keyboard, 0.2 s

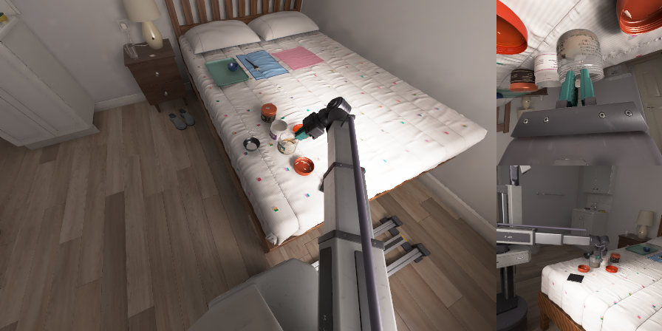R 231 550 521, -55 83 6, -11 0 -99, 9. Base. Camera 648, 0 84 55, 100 0 0

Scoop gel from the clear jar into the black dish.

> x1
